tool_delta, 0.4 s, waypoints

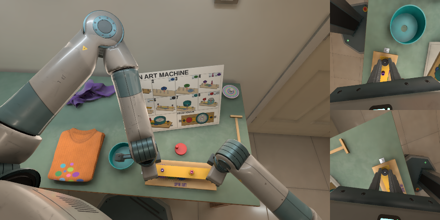R 181 768 152, 0 100 0, -55 0 -83, 24. L -71 770 171, 0 100 0, -24 0 97, 25. Base. Camera 832, -1 86 51, 100 2 0

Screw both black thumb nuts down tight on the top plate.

R499499499500500511476 L500500500500500512475
